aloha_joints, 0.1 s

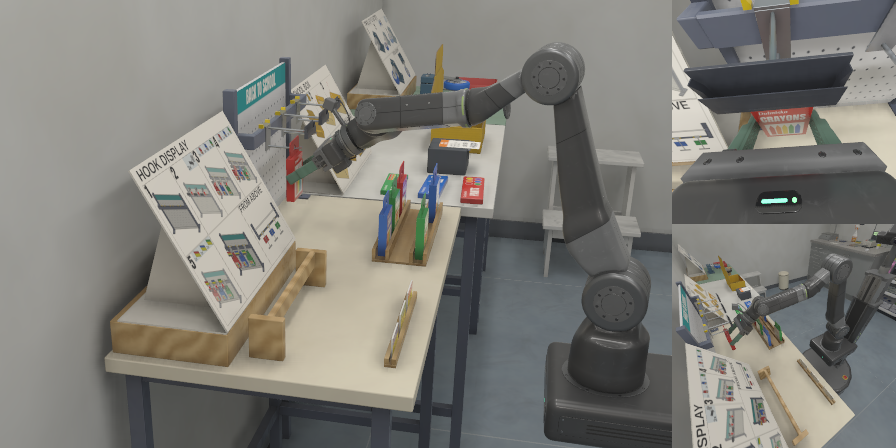R joints 9 28 72 19 26 157, 729 -135 971, 82 2 -57, 2 -100 0, 69. Torso joints 251. Base. Camera 243 1537 1508, 22 -91 -35, -97 -24 1
[0.156, 0.491, 1.258, 0.335, 0.459, 2.738, 0.62, 0.251, 0.000, 0.000, 0.000]

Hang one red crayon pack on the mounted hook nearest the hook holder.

[0.149, 0.526, 1.211, 0.316, 0.468, 2.760, 0.57, 0.251, 0.000, 0.000, 0.000]
